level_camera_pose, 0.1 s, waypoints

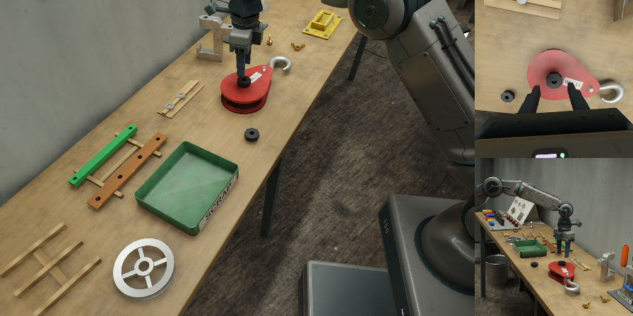R 23 522 755, 1 100 1, 26 -2 96, 50. Camera 639, 1 77 64, 100 -1 0
R506631439501600501526498596050

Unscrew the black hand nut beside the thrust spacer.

R506640439501600502526498597050
